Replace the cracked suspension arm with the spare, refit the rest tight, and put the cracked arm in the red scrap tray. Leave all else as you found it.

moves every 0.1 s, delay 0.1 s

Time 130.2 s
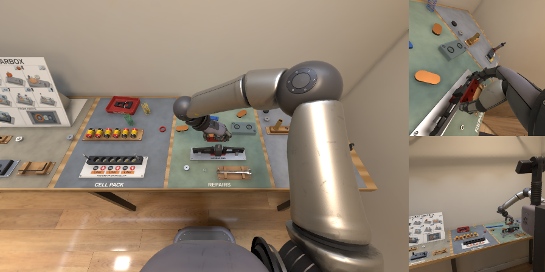C556 R511628333500600500600500501059t513502604i520574605m505574605r492536547e542544301 E500556

R505499495
hold
hold
hold
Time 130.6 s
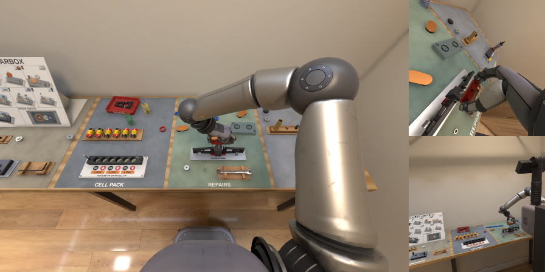C556 R514628331500600500600500501059t513502604i520574605m505574605r492536547e545543300 E500556

hold
R499500500
R499502500
R500505500499500500500
R500509500498500499500
R501512499
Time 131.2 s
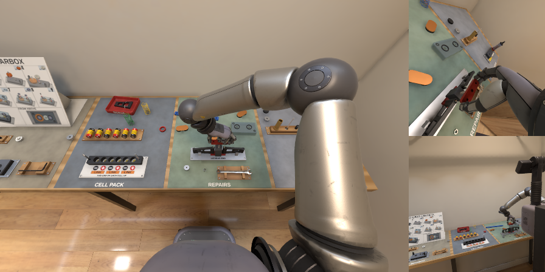C556 R514629331500600500600500500059t513502604i520574605m505574605r492536547e545543301 E500556

R501513499498501499500
R500511500499501500500
R500509500
R500507499
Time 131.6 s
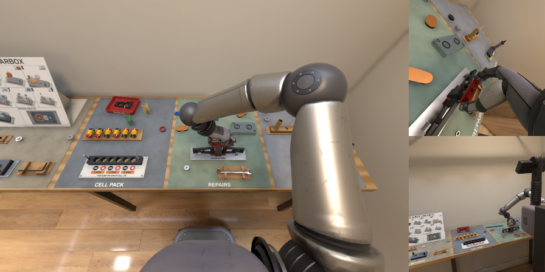C556 R515633331501600497600499500059t513502604i520574605m505574605r492536547e544546302 E500556

R500507499
R500507499
R500507499
R500507499
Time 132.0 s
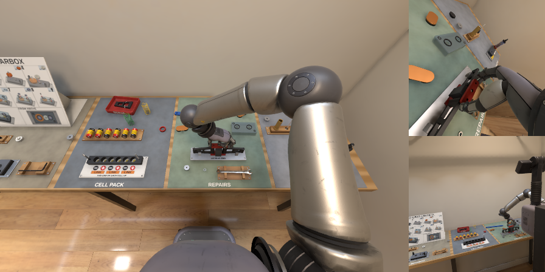C556 R515636331500600497600500500059t513502604i520574605m505574605r492536547e543548303 E500556

R500506499
hold
hold
hold
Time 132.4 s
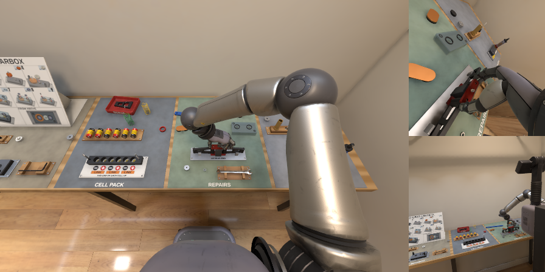C556 R515638331500600497600500500059t513502604i520574605m505574605r492536547e543549303 E500556

Rt500513500i500494500m500495500
Rt500504500i500498500m500498500
Rt500499500i500501500m500501500
Rt500498500i500502500m500502500
Rt500497500i500504500m500504500
R499500499t500497500i500505500m500505500
Rt500493500i500508500m500508500r500499504
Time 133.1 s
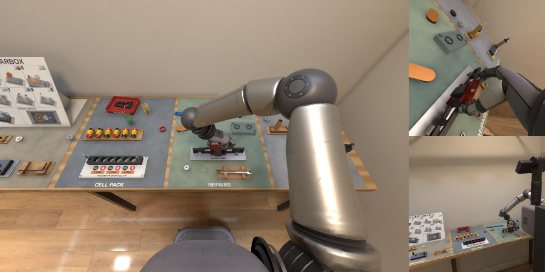C556 R515638331500600497600500500066t513498604i520577605m506577605r492536547e543549303 E500556

Rt500496500i500507500r500498505
Rr500499506
Rm500502500r500499505
hold
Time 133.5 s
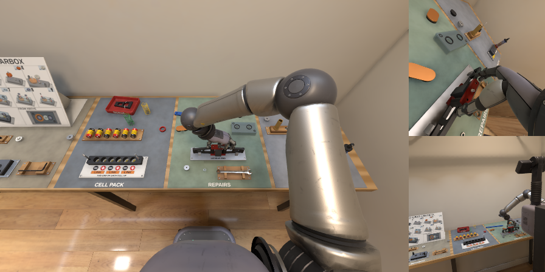C556 R515638331500600497600500500078t513494604i520584605m506584605r492534552e543549303 E500556

R499498500r500500502
R499497500
R500492500
R500487499
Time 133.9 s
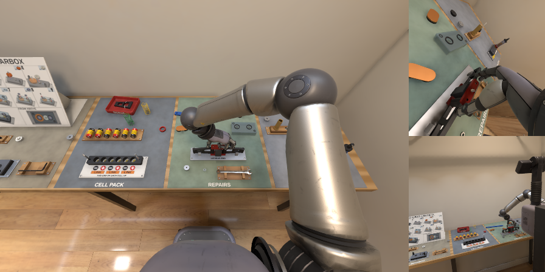C556 R515638331500600497600500500078t513494604i520585605m506584605r492534555e543549303 E500556

R500483499
R499483499
R499487499
R500491499
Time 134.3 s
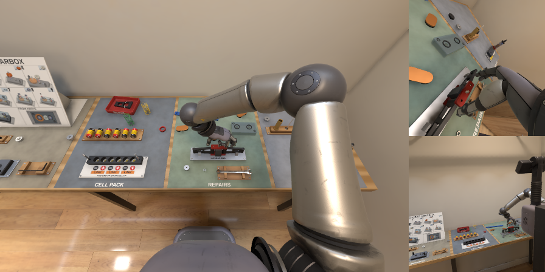C556 R515633331500600497600500500078t513494604i520585605m506584605r492534555e544546302 E500556

R500495499
hold
hold
hold
hold
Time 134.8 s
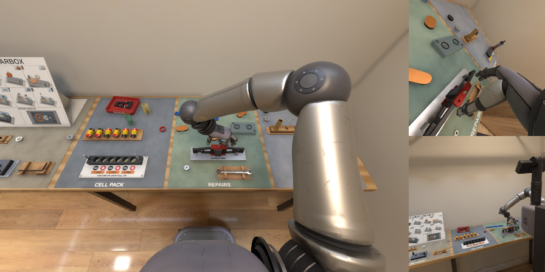C556 R515631331500600497600500500078t513494604i520585605m506584605r492534555e544545302 E500556

Ri498501500m499495500
Rt500498500i496502500m499477495
Rt500497499i494503499m499458477
Rt500496499i494503499m500459464
Rm501475466
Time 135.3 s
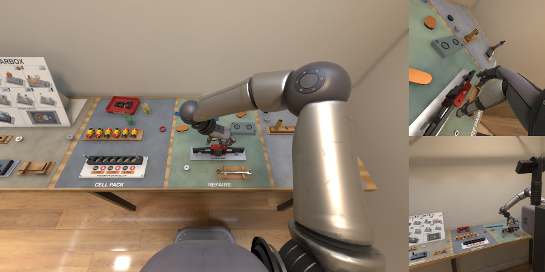C556 R515631331500600497600500500065t512492604i516587605m503552593r492534555e544545302 E500556

hold
Rm500498492
Rm500499495
Rt500507501i500496501
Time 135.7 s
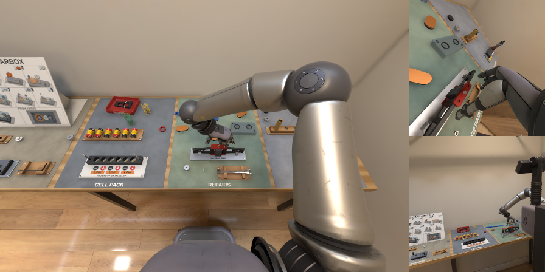C556 R515631331500600497600500500061t512490603i513589604m505537566r492534555e544545302 E500556

R499500499500498500500t501511498i500490499
R498500498500494500500t500514493i500489497m500500499
R497500496500485500500t500513488i500486488
R495499494501475500500t500511488i500489487
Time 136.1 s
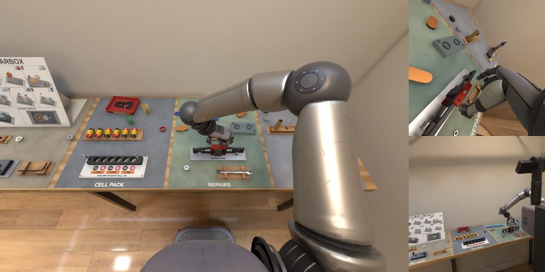C556 R515631330501600497600500504042t513503600i513577603m505536563r492534555e544545301 E500556

R493500492501465501500t501511492i501490490
R492500490502459501500t501511496i501491496
R491500489501456501500t501510499i501489500
R491500489501455501500t501508500i501493501
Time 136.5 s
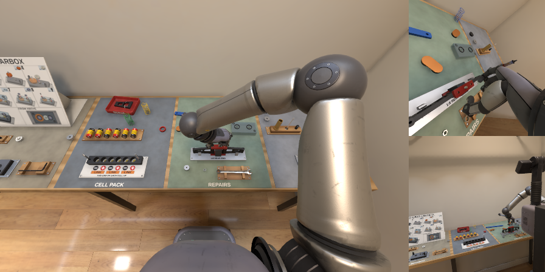C556 R513631328501600499591500542022t514516590i514564591m505536562r492534555e546541300 E500556

R491501489501454501500t500501500i500499500m500500499
R491501489501454501500t499496500i500497500m500501500
R491501489500454500500t500504500i500496500
R491500489500454500500t500499499i501496499
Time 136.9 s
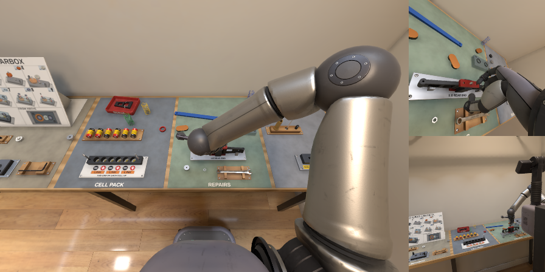C556 R510632325500600500557500582017t514518591i514559592m505537562r492534555e550537297 E500556

R491500489500454500500t500501500i500497500
R491501489500454500500t500503500
R491501489500455500500
R491501489500455500500
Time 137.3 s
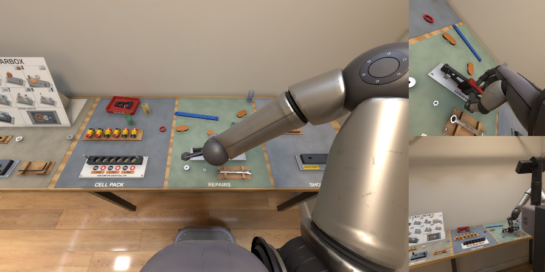C556 R507632322500600500507500600013t514521591i514555592m505537562r492534555e557534293 E500556

R491500490500454500500t501502499i501496499m500500499
R491500490500454500500t500501500i500499500m501500500
R491500489500454500500t500501499i500497499
R491501489500454500500t500500501i500501500m500500501
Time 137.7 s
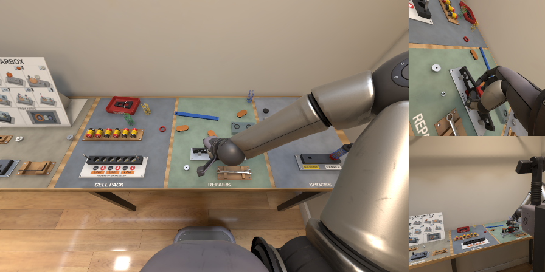C556 R504633318500600500455500589009t514524590i515553592m505537562r492534555e564533290 E500556

R491501489500454500500
R492501490500455500500i500502500
R492504490499457500500
R493508492499459500500t500500499
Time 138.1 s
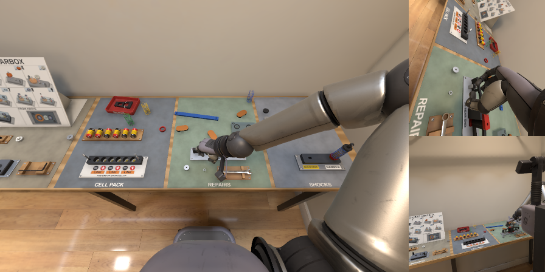C556 R501633315500600501416500554009t514524591i515554591m505537563r492534555e566532288 E500556

R495517494499464500500
R497525496500470500500
R498532497500476500500
R498533498500481500500
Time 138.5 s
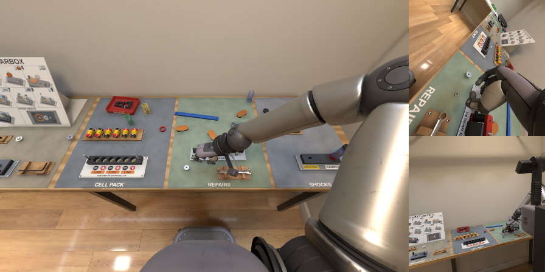C556 R500639313500600500401500516009t514524590i515555591m505537563r492534555e565536291 E500556

R499529499500486500500
R499522499500491500500
R499514499
R499507499
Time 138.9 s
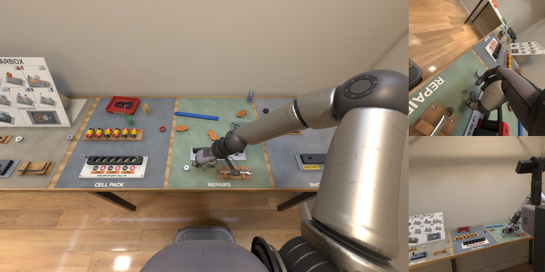C556 R500648313500600500400500500009t514524590i515555591m505537563r492534555e564545297 E500556

hold
R499500500500500500500
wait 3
R499501499
R499502499500499500500
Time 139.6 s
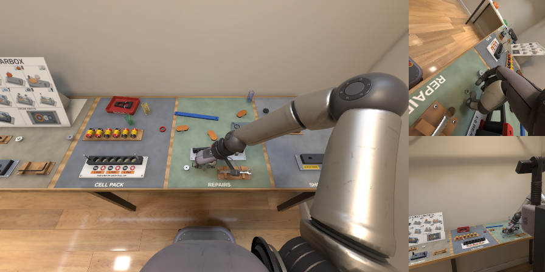C556 R500650313500600500400500499009t514524590i515555591m505537563r492534555e564547298 E500556

R499506499500498500500
R499510500500497500500
R499514500500497500500
R499515500500497500500
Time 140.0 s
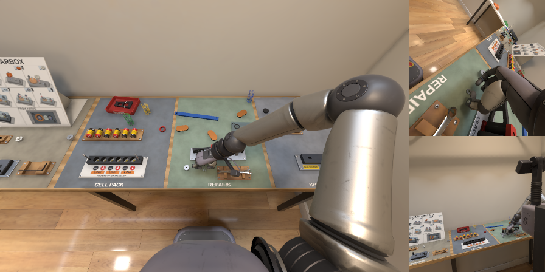C556 R500651313500600500400500498009t514524590i515555591m505537563r492534555e564549299 E500556

R499513499
R499510499
hold
R499503500
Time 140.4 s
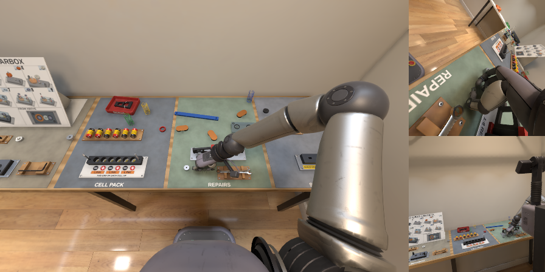C556 R500656313500600500400500495009t514524590i515555591m505537563r492534555e564553300 E500556

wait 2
Ri499500501
Rt500500501
hold
Ri499501502
Rt500505500i500496501
hold
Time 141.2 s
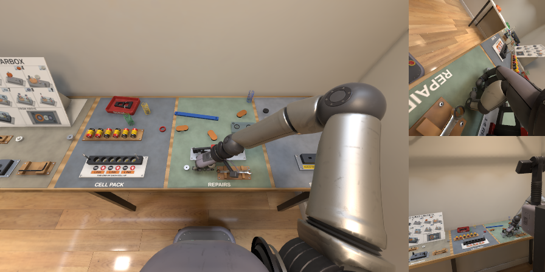C556 R499657313500600500400500495009t514524590i515554591m505537563r492534555e564554301 E500556

Ri500495500
Ri500495500
hold
Rt500496500i500498501
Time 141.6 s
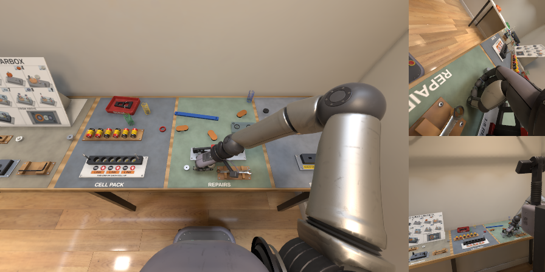C556 R499657313500600500400500495002t514529590i515549591m505537563r492534555e564554301 E500556

Rt500499499i500499499m500500499
Rt500500499m500500497r500500498
Rt500503499i500498499
R500501499m500500497r500500497
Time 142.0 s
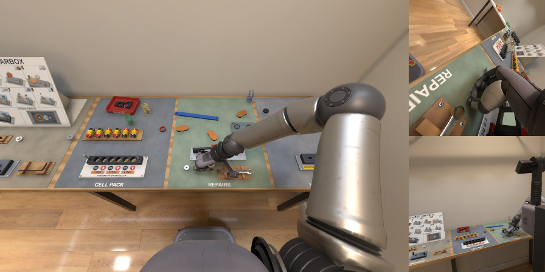C556 R499657313500600500400500495003t514527589i516548590m505537561r492534554e564554300 E500556

Ri500498500m500500497
Rr500500498
Ri500498500m500500497r500500498
R500500499
R500499499r500501498
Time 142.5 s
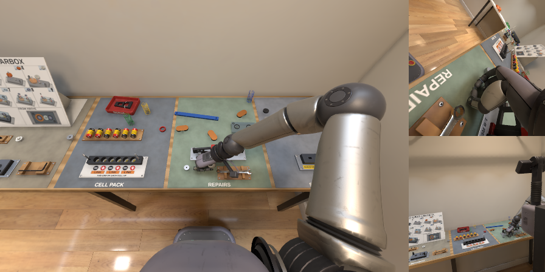C556 R499657313500600500400500495002t514528590i516548590m505537557r492534551e564554300 E500556

R500497499
R500494499t501502499i501497499
R499492500t501503499
R499491499
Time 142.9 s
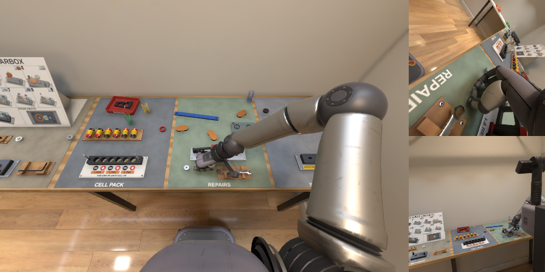C556 R500656313500600500400500495001t514528590i516547591m505537556r492535550e564553300 E500556

R499492499
R499493500i500497499
R499495500
hold
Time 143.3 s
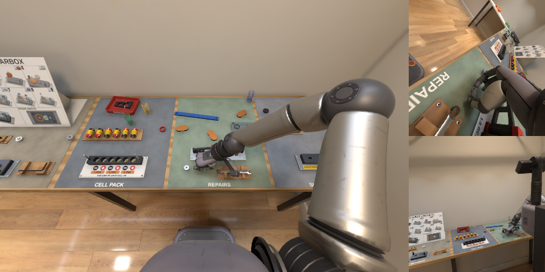C556 R500653313500600500400500495001t515528590i516547591m505537556r492535549e564551299 E500556

hold
hold
hold
R500497500
R500494500
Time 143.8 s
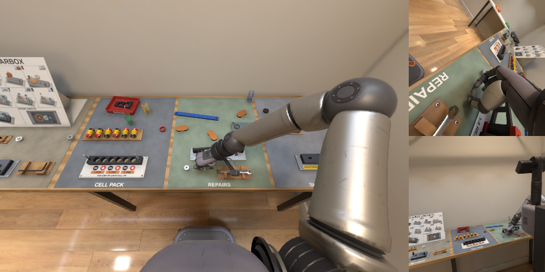C556 R500653313500600500400500495001t515528590i516547591m505537556r492535550e564550299 E500556

R501484501e498485495
R502474502e498476490
R503465504e499469486
R504460505e500467482
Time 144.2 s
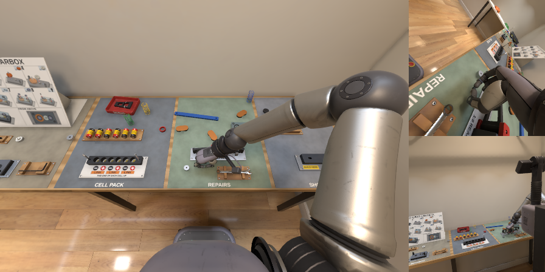C556 R500647313500600500400500495001t515528590i516547591m505537556r492535550e564546298 E500556

R506460508e501469481
R509464512e502474482
R514473519499501500500e504483487
R519482525499502500500
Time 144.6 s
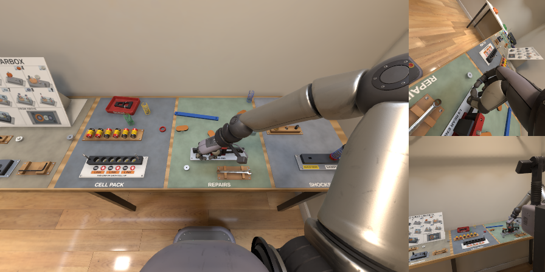C556 R503635317500600500400500495001t515528590i516547591m505537556r492535549e564536292 E500556

R523490529499503500500
R524494530499503500500
R521497527
R517500521
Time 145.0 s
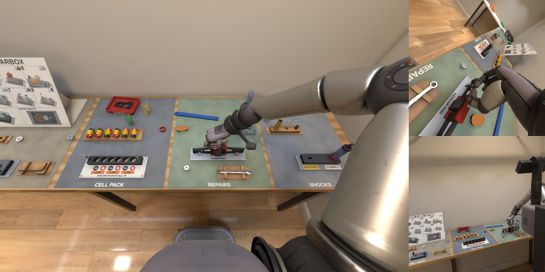C556 R510631326500600498400499498001t515528590i516547591m505537556r492535549e566535290 E500556

R510504513500501499500
R505506506
R501505502
R500503500
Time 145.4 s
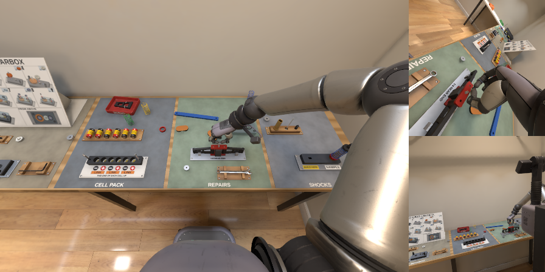C556 R514632331500600498400500499001t515528590i516547591m505537556r492535549e567537291 E500556

hold
hold
R499500499
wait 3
R499500500
R499501500
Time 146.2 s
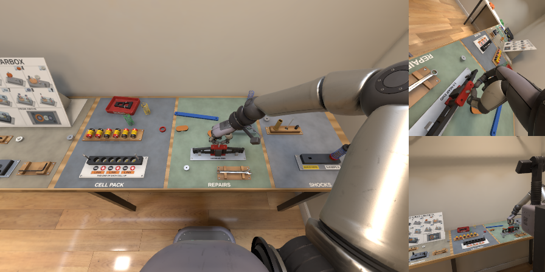C556 R514633331500600498400500499001t515528590i516547591m505537556r492535549e567538291 E500556

R498503500
R497505500
R497507500
R498508500500500501500
